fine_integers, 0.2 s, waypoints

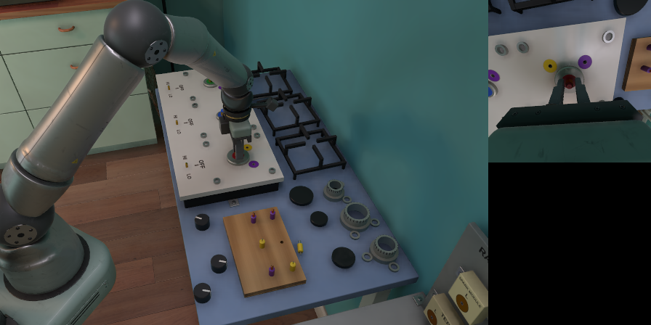R 539 -161 84, 0 -1 -100, -75 -67 0, 21. Base. Camera -192 -582 854, 63 35 -69, 48 -88 0
53940,-16062,8438,28625,-12824,22,2107,0,0,0

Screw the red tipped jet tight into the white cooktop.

53983,-16042,8449,28665,-12759,27,2107,1,2,2
